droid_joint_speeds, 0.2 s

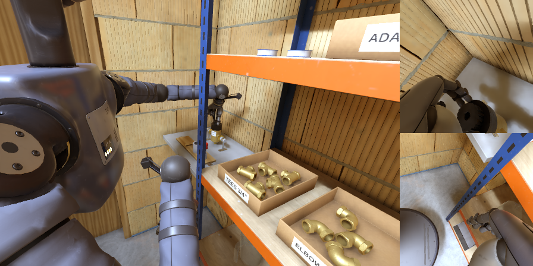R joints 37 23 -72 131 -138 97 -141, 258 1 902, -32 -21 -92, 55 75 -36, 96, tips 15 -12 123, 21 106 124, 4 106 125, -13 107 122, -28 104 102. L joints 60 66 -56 79 40 -99 95, 528 592 1005, 0 0 -100, 0 -100 0, 49, tips 15 -15 124, 24 -79 126, 7 -78 126, -10 -40 66, -21 -39 59. Torso joints 751. Base. Camera 271 -409 1374, 14 91 -40, 99 -14 3

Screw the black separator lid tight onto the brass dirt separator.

[0.00, 0.00, -0.01, 0.01, -0.01, 0.01, 0.01, 0.00, 0.000, 0.000, 0.000, 0.000, 0.000, 0.000, 0.000, 0.000, 0.000, 0.000, 0.000, 0.000, 0.000, 0.000, 0.000, -0.04, 0.05, 0.02, 0.04, 0.04, 0.07, 0.00, 0.60, 0.000, -0.020, 0.000, 0.000, 0.020, 0.000, 0.000, 0.020, 0.000, 0.000, 0.000, 0.000, 0.000, 0.000, 0.000, 0.000, 0.000, 0.000, 0.00]
